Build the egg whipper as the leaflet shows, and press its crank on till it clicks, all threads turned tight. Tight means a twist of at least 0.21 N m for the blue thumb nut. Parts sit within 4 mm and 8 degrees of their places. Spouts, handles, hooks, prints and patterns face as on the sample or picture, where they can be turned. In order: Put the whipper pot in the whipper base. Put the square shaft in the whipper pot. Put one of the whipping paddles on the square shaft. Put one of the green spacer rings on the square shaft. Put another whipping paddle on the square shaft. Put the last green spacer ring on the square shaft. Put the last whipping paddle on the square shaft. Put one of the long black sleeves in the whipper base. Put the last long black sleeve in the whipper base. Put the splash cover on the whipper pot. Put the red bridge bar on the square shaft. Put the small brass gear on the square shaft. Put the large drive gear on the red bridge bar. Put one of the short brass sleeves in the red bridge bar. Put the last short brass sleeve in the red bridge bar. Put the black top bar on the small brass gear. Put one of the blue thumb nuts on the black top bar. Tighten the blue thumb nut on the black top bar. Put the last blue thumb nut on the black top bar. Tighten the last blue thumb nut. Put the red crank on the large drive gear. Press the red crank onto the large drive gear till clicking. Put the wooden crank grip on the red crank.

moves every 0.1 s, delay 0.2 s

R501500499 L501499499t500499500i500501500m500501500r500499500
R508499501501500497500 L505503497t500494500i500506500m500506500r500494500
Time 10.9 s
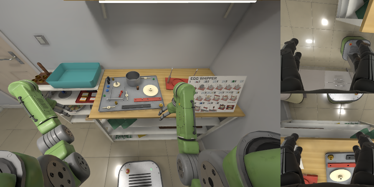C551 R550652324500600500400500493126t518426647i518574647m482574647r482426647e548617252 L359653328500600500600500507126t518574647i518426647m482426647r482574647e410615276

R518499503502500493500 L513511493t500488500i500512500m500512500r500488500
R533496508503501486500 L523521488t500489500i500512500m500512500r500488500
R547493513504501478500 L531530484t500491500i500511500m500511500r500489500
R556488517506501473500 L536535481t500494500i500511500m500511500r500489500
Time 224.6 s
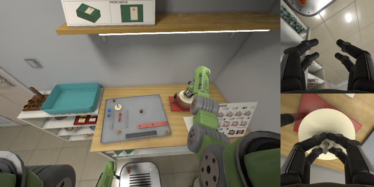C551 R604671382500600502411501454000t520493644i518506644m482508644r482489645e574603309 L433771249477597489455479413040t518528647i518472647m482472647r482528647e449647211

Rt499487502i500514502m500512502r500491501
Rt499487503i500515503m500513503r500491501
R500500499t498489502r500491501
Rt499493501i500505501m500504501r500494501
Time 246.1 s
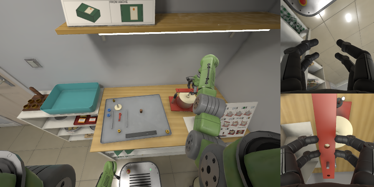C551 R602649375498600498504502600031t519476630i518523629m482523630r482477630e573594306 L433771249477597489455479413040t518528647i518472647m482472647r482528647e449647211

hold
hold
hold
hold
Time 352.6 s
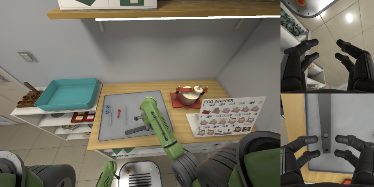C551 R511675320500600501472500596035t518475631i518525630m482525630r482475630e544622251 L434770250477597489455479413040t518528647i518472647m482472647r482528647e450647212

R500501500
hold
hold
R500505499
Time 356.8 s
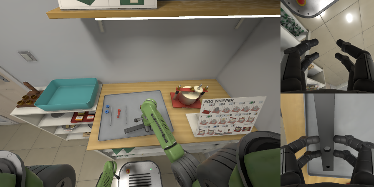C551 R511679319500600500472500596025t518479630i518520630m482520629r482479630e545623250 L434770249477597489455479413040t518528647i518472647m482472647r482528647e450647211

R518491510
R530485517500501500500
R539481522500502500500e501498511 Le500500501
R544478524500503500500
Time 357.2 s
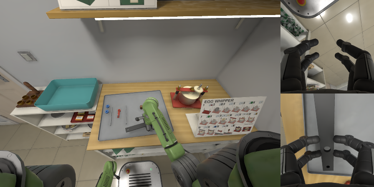C551 R516677322500600500473500596025t518479630i518520630m482520629r482479630e545622252 L434770249477597489455479413040t518528647i518472647m482472647r482528647e450647211

R544479525500503500500
R544478525500504500500
R544478525500505499500e505493524 Le500500501
R545478525500506499500e507494526
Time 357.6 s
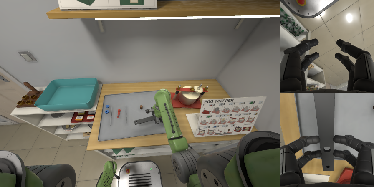C551 R533668333499600500477500597025t518479630i518520630m482520629r482479630e546619259 L434770249477597489455479413040t518528647i518472647m482472647r482528647e450647211

R545478525500506500500e509492528
R544477525501507500500e511488528
R544477525501507500500
R544478525500507500500
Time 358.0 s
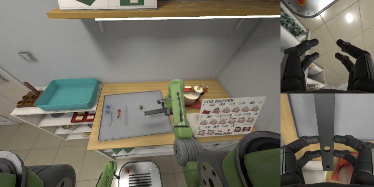C551 R552660343499600500485500599025t518479630i518520630m482520629r482479630e549616270 L434770249477597489455479413040t518528647i518472647m482472647r482528647e450647212

R544478525500507499500
R544477525501507499500
R544477525501506500500
R544477524501505500500
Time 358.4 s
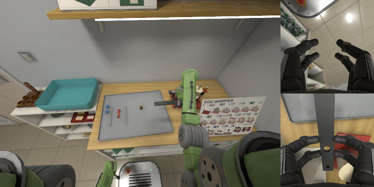C551 R570651354499600499495500600025t518479630i518520630m482520629r482479630e556608283 L433771249477597489455479413040t518528647i518472647m482472647r482528647e450647212

R543477524501504500500
R543478525501504499500
R543478525501504499500
R540479523
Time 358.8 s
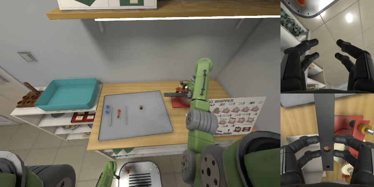C551 R589642364498600500502501600025t518479630i518520630m482520629r482479630e566598296 L433771249477597489455479413040t518528647i518472647m482472647r482528647e450647211

R534481520501501500500e522480524
R525486515501501500500e517486518
R516490509501501499500 Le500499502
R506494504
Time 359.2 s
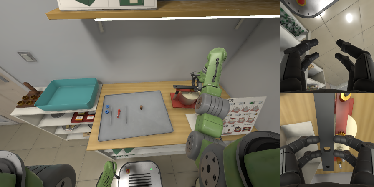C551 R605634374497600499505501600025t518479630i518520630m482520629r482479630e576588306 L433770249477597489455479413040t518528647i518472647m482472647r482528647e449647211

R500497501
hold
hold
hold
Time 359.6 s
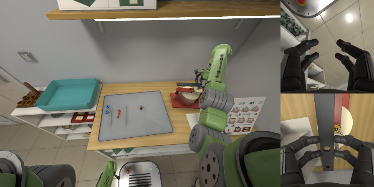C551 R608633376498600500506500600025t518479630i518520630m482520629r482479630e577587308 L433771249477597489455479413040t518528647i518472647m482472647r482528647e449647212

hold
hold
R498498498
hold
hold
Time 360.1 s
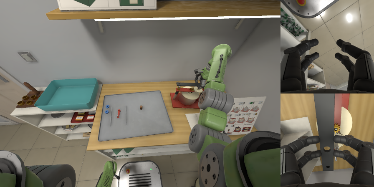C551 R608633376498600500506500600025t518479630i518520630m482520629r482479630e577587307 L433771249477597489455479413040t518528647i518472647m482472647r482528647e449647211

hold
R504499504
R509499509
R511499511
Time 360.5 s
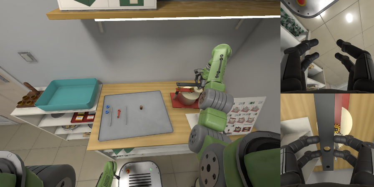C551 R609633376498600500506500600025t518479630i518520630m482520629r482479630e577587308 L433771249477597489455479413040t518528647i518472647m482472647r482528647e449647212

R509499508t500507496m500490496
R502499500
R495499495
R501502501
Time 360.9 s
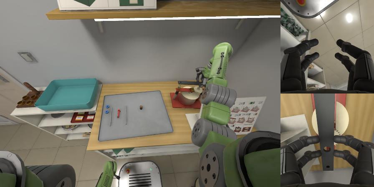C551 R612633379498600500506500600025t518479629i518520630m482520630r482479630e580584311 L433771249477597489455479413040t518528647i518472647m482472647r482528647e449647211

R510504510
R511507510
R506508505
hold
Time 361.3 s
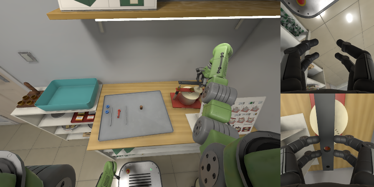C551 R615635382498600500506500600025t518479629i518520630m482520630r482480630e582583314 L433771249477597489455479413040t518528647i518472647m482472647r482528647e450647212

hold
hold
hold
hold
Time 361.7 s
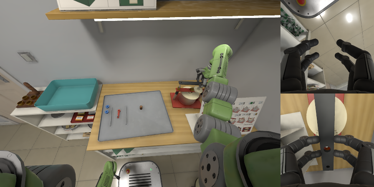C551 R615636383498600500506500600025t518479629i518520630m482520630r482480630e582584314 L433771249477597489455479413040t518528647i518472647m482472647r482528647e449647211

hold
R499502499
R499504499
R499507499
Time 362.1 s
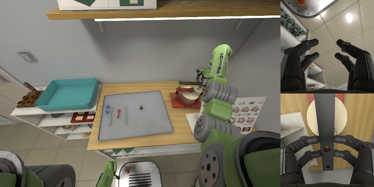C551 R615637383498600500506500600025t518479629i518520630m482520630r482480630e582584314 L433771249477597489455479413040t518528647i518472647m482472647r482528647e449647211

R499507499
R498508499
R499508498
R499506498
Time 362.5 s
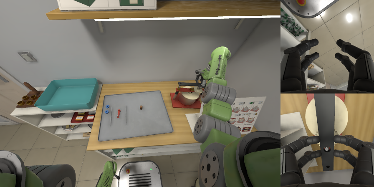C551 R615640383498600500506500600025t518479629i518520630m482520630r482480630e582586314 L433771249477597489455479413040t518528647i518472647m482472647r482528647e449647211

hold
R499496499
R499491499
R498488499
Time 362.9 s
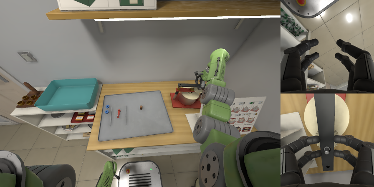C551 R615642383498600500506500600025t518479629i518520630m482520630r482480630e582587314 L433771249477597489455479413040t518528647i518472647m482472647r482528647e449647211

R498488498
R499490498
hold
R499501499e501503500
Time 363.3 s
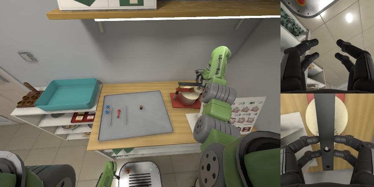C551 R615638383499600500506500600025t518479629i518520630m482520630r482480630e582585314 L433771249477597489455479413040t518528647i518472647m482472647r482528647e449647211

R499506499e500507500
R499508499
R499508499
R498509498
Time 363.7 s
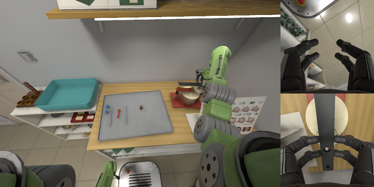C551 R615639383498600500506500600025t518479629i518520630m482520630r482480630e582586314 L433770249477597489455479413040t518528647i518472647m482472647r482528647e449647211

R498507498
R499504499
hold
hold
